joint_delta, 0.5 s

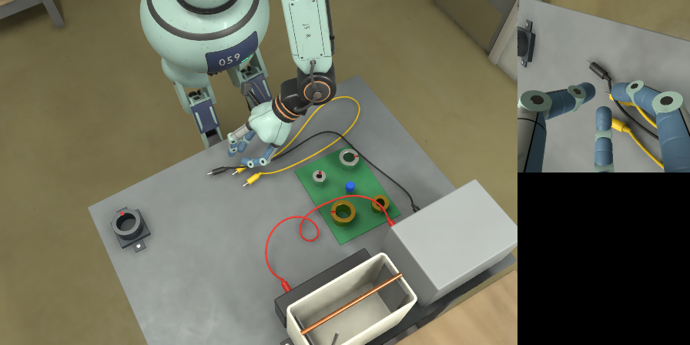R joints -3 35 121 -57 48 -21, 348 -134 57, -16 -63 -76, 19 73 -65, 20, tips 0 -18 146, 15 9 146, -16 9 146. Torso joints 274. Base. Camera 901 -347 1028, -44 20 -87, 49 87 -5

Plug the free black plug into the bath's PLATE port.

R528557421584569507494t500500500i501500501m500500501 B500500500
